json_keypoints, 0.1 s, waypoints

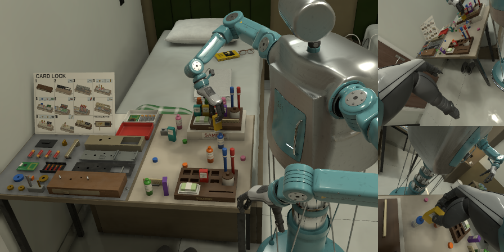R 260 -332 965, -5 3 -100, -24 97 4, 15, tips 15 31 124, 24 61 125, 6 60 126. L 376 305 1045, 0 0 -100, -47 88 0, 96, tips 15 12 123, 21 -106 124, 4 -106 125. Base. Camera 728 971 1854, -21 -80 -55, -95 31 -9
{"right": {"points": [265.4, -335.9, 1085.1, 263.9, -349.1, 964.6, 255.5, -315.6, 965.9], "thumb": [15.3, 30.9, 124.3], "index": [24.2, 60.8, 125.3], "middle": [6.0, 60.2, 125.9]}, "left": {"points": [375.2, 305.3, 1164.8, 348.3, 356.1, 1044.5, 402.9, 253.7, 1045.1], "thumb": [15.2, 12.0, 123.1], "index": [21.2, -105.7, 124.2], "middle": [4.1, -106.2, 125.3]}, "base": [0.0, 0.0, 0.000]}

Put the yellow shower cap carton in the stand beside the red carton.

{"right": {"points": [345.9, -336.0, 1084.8, 337.6, -337.9, 964.6, 337.2, -317.0, 966.1], "thumb": [15.3, 35.8, 122.8], "index": [23.9, 58.9, 125.2], "middle": [6.7, 58.0, 125.5]}, "left": {"points": [375.7, 305.1, 1165.0, 348.2, 355.7, 1044.8, 403.5, 253.8, 1045.2]}}
